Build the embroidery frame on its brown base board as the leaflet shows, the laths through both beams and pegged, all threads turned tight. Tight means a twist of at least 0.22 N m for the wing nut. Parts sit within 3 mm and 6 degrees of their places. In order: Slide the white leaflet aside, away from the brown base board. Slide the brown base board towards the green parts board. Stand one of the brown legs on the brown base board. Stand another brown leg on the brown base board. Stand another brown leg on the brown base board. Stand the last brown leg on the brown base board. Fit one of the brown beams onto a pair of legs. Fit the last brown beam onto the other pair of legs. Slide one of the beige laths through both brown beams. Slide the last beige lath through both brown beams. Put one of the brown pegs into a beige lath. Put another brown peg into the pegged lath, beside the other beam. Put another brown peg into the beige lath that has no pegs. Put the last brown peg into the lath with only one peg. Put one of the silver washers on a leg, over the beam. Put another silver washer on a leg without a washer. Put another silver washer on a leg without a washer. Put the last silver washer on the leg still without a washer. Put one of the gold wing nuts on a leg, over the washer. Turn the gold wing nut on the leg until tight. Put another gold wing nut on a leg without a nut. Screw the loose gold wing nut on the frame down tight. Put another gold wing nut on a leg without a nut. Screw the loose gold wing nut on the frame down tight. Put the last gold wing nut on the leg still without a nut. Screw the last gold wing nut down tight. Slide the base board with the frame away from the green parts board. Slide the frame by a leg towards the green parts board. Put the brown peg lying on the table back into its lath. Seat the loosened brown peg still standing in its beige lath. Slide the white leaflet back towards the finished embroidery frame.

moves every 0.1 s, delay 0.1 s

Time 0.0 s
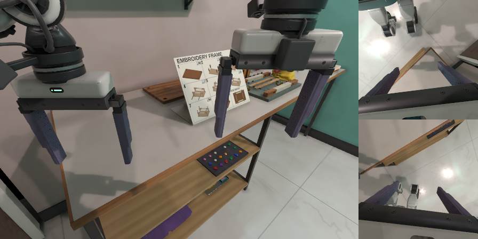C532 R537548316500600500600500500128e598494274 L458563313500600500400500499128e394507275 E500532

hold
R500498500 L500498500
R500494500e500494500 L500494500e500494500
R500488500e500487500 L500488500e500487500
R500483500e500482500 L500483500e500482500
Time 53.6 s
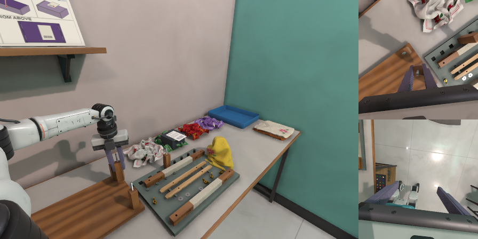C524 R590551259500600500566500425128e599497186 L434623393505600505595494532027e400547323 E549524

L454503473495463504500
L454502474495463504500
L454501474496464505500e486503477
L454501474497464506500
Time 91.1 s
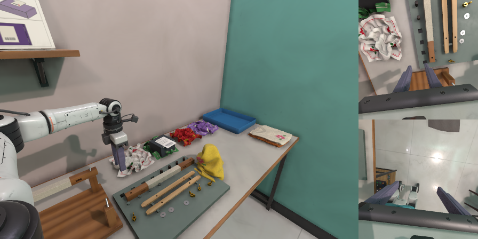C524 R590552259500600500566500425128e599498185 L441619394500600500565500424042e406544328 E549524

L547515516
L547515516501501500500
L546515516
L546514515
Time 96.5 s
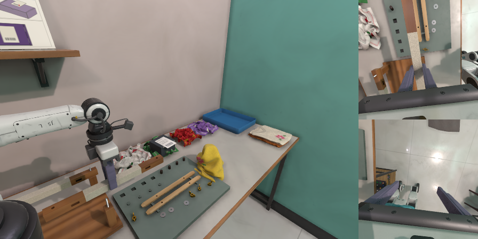C524 R590553259500600500566500425128e599498185 L444608357500600500565500424026e389541306 E549524

hold
hold
B499500500
B492500500
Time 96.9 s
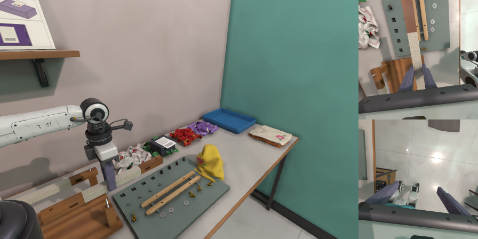C524 R590553259500600500566500425128e599498185 L444608356500600500565500424026e388541306 E549524

B480500500
B466500500
B454500501
B446500501
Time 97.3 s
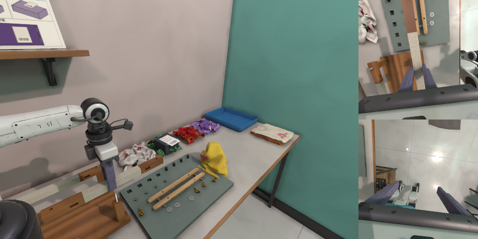C524 R590553259500600500566500425128e599498185 L444608356500600499565500424026e388541306 E549524

B442500500
B442500500
B445500501
B451500501
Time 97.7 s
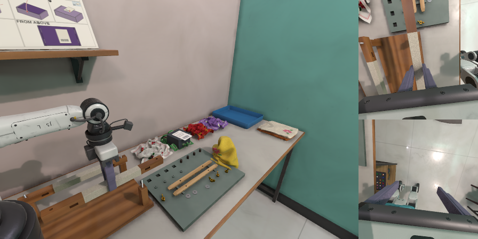C524 R590553259500600500566500425128e602498188 L444608356500600500565500424026e391541308 E549524

B460500500
B472500500
B487500500
hold
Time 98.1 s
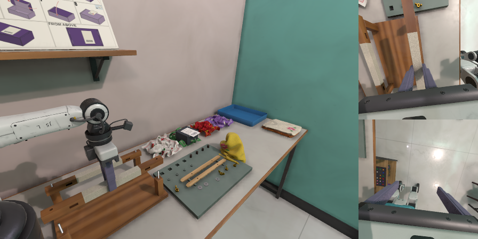C524 R590553259500600500566500425128e600498186 L444608357500600500565500424026e390541307 E549524

hold
hold
hold
hold
